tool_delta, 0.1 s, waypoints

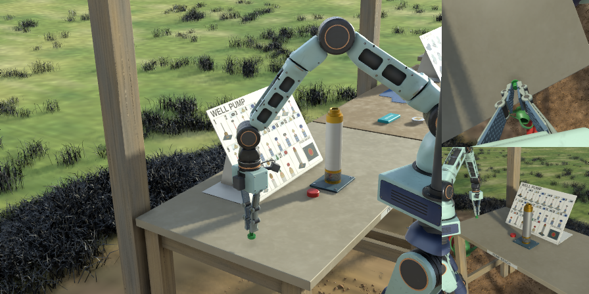R 55 787 1446, 0 100 0, 60 0 -80, 11. Base. Camera 1656, -2 35 94, 100 4 0

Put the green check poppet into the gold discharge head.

R528492469500500500489 B500501500
